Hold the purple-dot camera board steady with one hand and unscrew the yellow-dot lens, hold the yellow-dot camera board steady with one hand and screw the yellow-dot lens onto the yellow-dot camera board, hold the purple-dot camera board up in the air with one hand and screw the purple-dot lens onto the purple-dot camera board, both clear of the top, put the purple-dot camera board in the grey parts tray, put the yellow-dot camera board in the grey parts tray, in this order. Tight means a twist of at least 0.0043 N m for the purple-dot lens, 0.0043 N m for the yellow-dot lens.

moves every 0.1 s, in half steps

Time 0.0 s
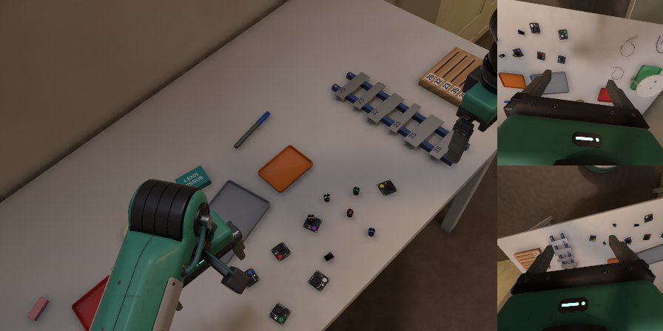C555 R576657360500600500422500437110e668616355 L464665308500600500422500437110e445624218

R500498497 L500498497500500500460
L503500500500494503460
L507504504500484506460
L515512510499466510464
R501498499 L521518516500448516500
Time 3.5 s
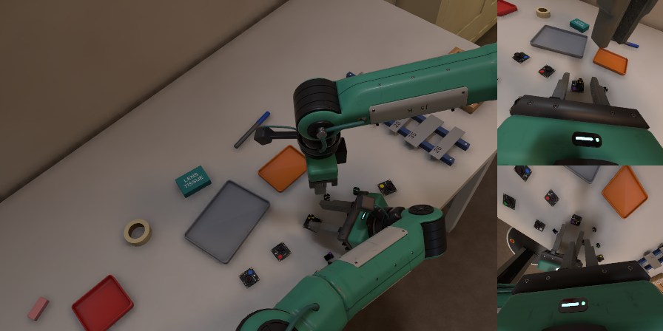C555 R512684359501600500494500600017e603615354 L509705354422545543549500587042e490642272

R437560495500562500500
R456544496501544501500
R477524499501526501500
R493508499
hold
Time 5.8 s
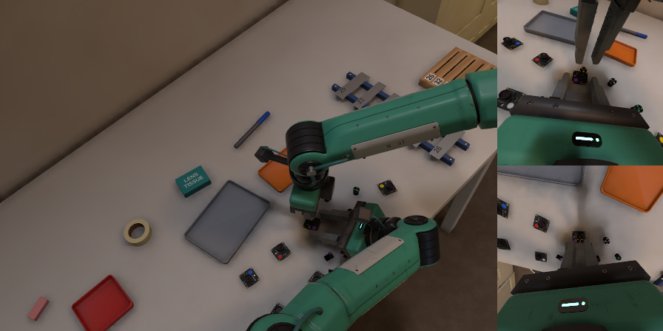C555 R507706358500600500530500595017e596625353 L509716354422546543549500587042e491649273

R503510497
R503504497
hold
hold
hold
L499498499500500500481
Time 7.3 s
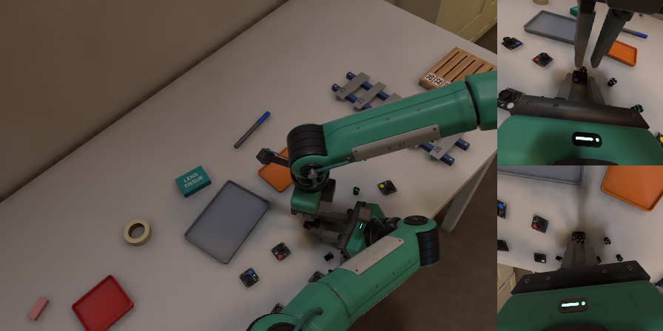C555 R507708357500600500533500594017e596626354 L509716354422546543549500587031e491649272

R500520497497530500500
R500518497500522500500
R498512496500512500500
R500506497
hold
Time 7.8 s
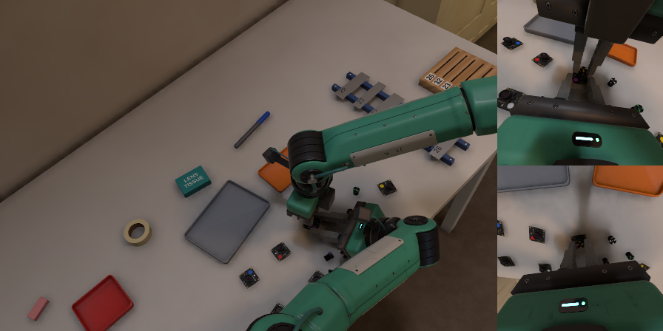C555 R507712357499600499549501587017e596628354 L509716354422546543549500587031e491649272

hold
R500498497500500500497
hold
hold
R500498497501500499496
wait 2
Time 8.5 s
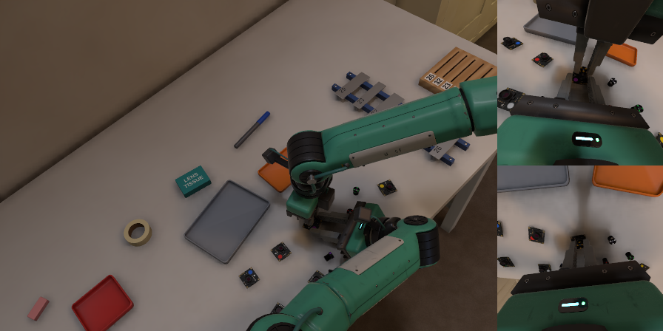C555 R507713357500600500549500587014e595628353 L509716354422546543549500587031e491649273

R500498497501492501497
R500498497500456503500
R500498497500416503496e501510501
R501498499501396501509
R500498497501392501500
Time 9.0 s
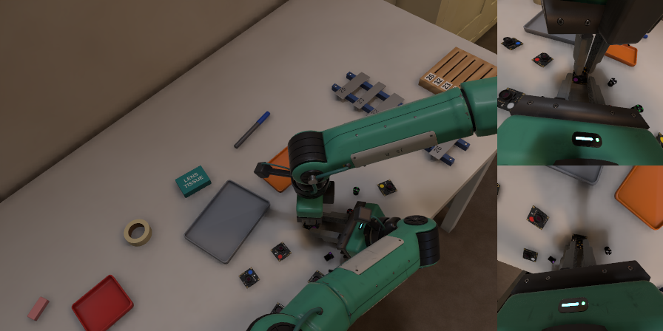C555 R507713357499600500500500600013e596629354 L509716354422546543549500587031e492649273

R500498497501392501500
R500498497501392501500
R500498497501392501500
R500498497500398500500e499510499
R500498497500436500500
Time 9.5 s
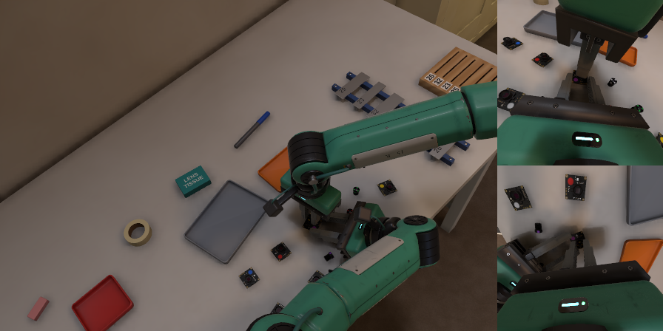C555 R507713357499600500418500558013e597632355 L509716354422546543549500587031e491649272

R500498497500482500510
R500498497500540500504
R501496499500584500497
R501496499499604499500
R500496497499608499500
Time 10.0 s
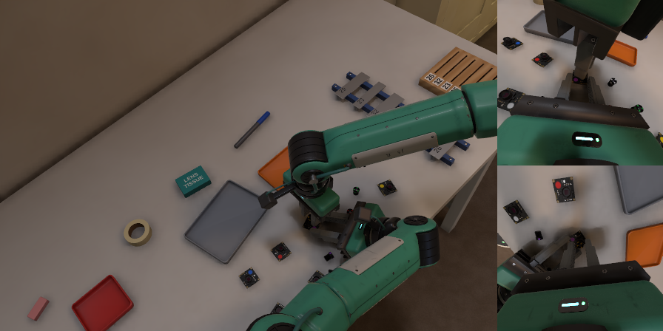C555 R507712357499600500438500579020e597631355 L509716354422546543549500587031e491649272

R500498497500608497497e487490494
R500500497500608497500
R500500497499608499500
R501498499500600500500
R501498499501566499500
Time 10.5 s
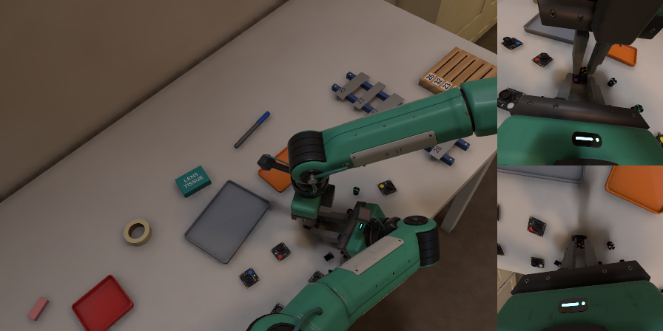C555 R507713357499600499538501592017e596628354 L509716354422546543549500587031e491649272

R500498497501518499497
R500498497500460500496
R500498497500416503500e499512501
R500498497500396503497
R500498497501392501500
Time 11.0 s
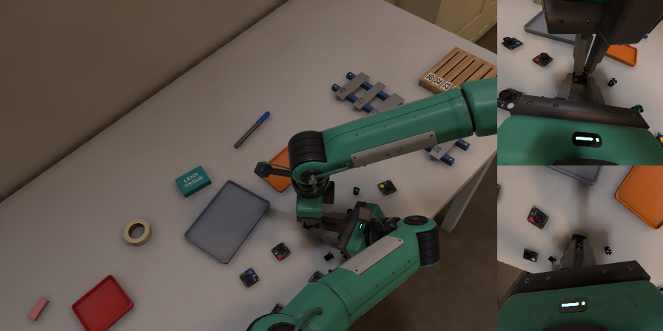C555 R507713357499600499501501600013e596629354 L509716354422546543549500587031e491649272

R500498497501390501496
R500498497501392501509
R501498499501394501500e497512500
R500498497501398501500
R500498497501434501500
